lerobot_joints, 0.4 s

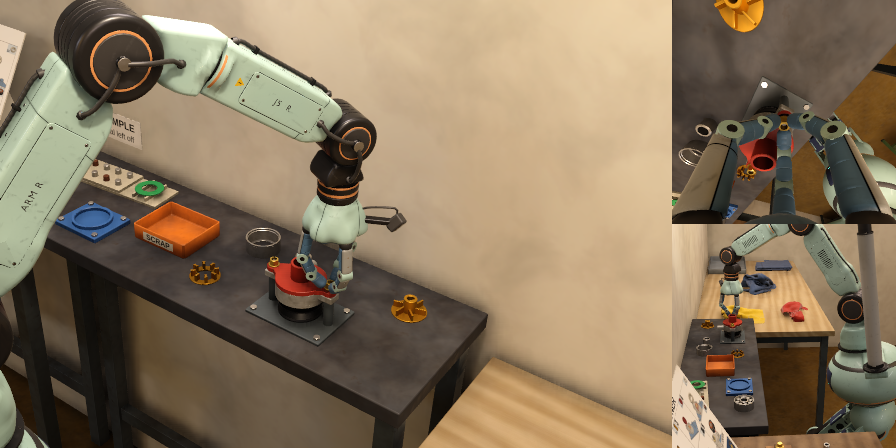R joints 14 20 94 4 57 152, 477 -115 90, -1 2 -100, -98 -22 0, 10, tips 0 -13 146, 11 6 147, -11 6 147. Torso joints 232. Base. Camera -273 -872 855, 60 60 -53, 73 -68 5
{"j1.pos": 13.8, "j2.pos": 20.3, "j3.pos": 94.0, "j4.pos": 3.7, "j5.pos": 57.1, "j6.pos": 151.8, "grip.pos": 7, "thumb_x.pos": 0.0, "thumb_y.pos": -13.1, "thumb_z.pos": 146.0, "index_x.pos": 11.3, "index_y.pos": 6.3, "index_z.pos": 146.6, "middle_x.pos": -10.9, "middle_y.pos": 6.5, "middle_z.pos": 146.5, "t1.pos": 232.1, "forward.pos": 0.0, "left.pos": 0.0, "turn_left.pos": 0.0}

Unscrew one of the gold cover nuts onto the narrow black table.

{"j1.pos": 13.8, "j2.pos": 20.4, "j3.pos": 94.0, "j4.pos": 3.5, "j5.pos": 57.0, "j6.pos": 134.0, "grip.pos": 0, "thumb_x.pos": 0.0, "thumb_y.pos": -6.0, "thumb_z.pos": 142.9, "index_x.pos": 2.0, "index_y.pos": 1.0, "index_z.pos": 141.5, "middle_x.pos": -1.7, "middle_y.pos": 1.3, "middle_z.pos": 141.3, "t1.pos": 232.1, "forward.pos": -0.2, "left.pos": 0.1, "turn_left.pos": 0.0}
